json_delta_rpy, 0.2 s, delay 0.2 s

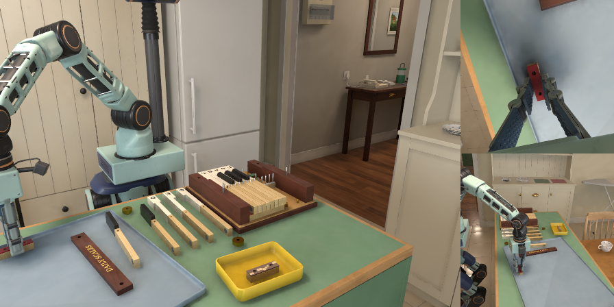R 420 -412 28, -1 1 -100, 99 16 0, 17. Base. Camera 1254 -379 472, -79 52 -32, 55 84 0

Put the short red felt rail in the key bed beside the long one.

{"arm": {"position": {"x": 5.5, "y": 17.1, "z": 41.6}, "rotation": {"roll": 0.0, "pitch": -0.1, "yaw": -0.5}, "grip": 0.00}}
